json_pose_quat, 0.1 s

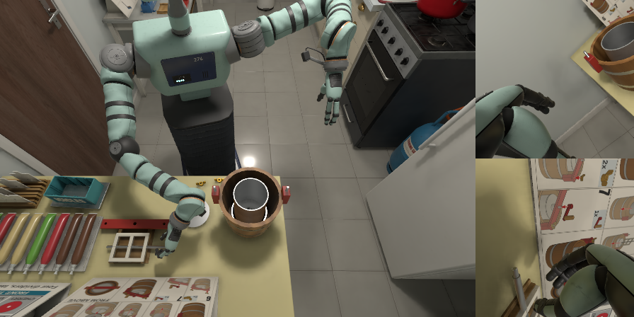R 634 -222 828, -18 -68 -71, 96 -26 0, 25, tips 13 20 105, 18 58 105, 3 58 105. L 438 371 1095, 1 0 -100, -98 17 -1, 81, tips 13 10 103, 18 -89 104, 3 -90 105. Base. Camera 856 -7 1608, -52 12 -84, 26 97 -2
{"right": {"position": [0.634, -0.222, 0.828], "rotation": [0.234, 0.734, 0.560, -0.304], "gripper": 0.025, "thumb": [0.013, 0.020, 0.105], "index": [0.018, 0.058, 0.105], "middle": [0.003, 0.058, 0.105]}, "left": {"position": [0.438, 0.371, 1.095], "rotation": [0.001, -0.643, 0.766, -0.003], "gripper": 0.081, "thumb": [0.013, 0.010, 0.103], "index": [0.018, -0.089, 0.104], "middle": [0.003, -0.090, 0.105]}, "base": [0.000, 0.000, 0.000]}

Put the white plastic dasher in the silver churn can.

{"right": {"position": [0.633, -0.223, 0.827]}}
